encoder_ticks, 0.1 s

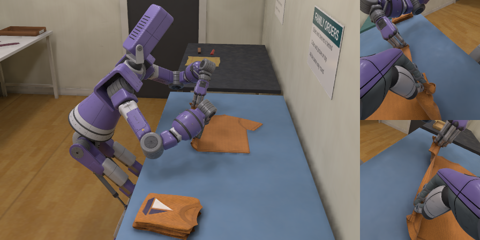R joints 73 42 -31 107 96 -98 -35, 417 -141 857, -24 -1 -97, 0 100 0, 0, tips 16 43 123, 20 56 126, 3 51 123, -12 50 122. L joints 79 44 -31 113 102 -99 -27, 399 133 907, -24 1 -97, 0 100 1, 0, tips 13 -47 121, 22 -55 125, 4 -56 125, -12 -50 122. Torso joints 332. Base. Camera 529 -1819 1720, -10 90 -42, 99 11 0
2878,2528,1698,3268,3138,928,1646,0,16,43,123,20,56,126,3,51,123,-12,50,122,2941,2547,1694,3334,3204,918,1745,0,13,-47,121,22,-55,125,4,-56,125,-12,-50,122,332,0,0,2048

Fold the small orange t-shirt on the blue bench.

2885,2525,1696,3260,3139,923,1645,0,21,79,101,20,31,113,4,44,120,-12,51,122,2952,2543,1688,3317,3207,915,1739,0,21,-78,102,19,-31,113,5,-45,119,-12,-50,122,332,0,0,2048
